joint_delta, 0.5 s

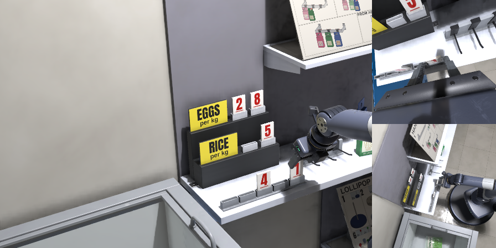R joints 37 -6 111 -1 38 1, 362 -233 86, 47 -37 -80, -61 -79 0, 52. Torso joints 327. Base. Camera -35 1196 914, 42 -80 -43, -90 -44 -7

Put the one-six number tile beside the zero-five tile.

R496510498496492506500 B500500500
